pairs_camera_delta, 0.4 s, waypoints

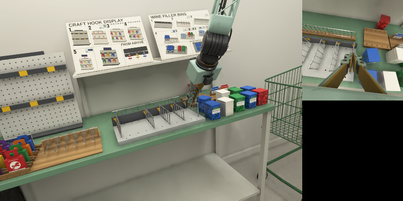R 213 -8 960, -8 62 78, 94 -21 26, 2. Base. Camera 425, -12 -94 -32

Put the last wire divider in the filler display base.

position x=+1 y=+7 z=+2 rotation rx=+0.0 ry=+0.0 rz=-0.1 grip=-2 | base forward=+0 left=+0 turn_left=+0.0
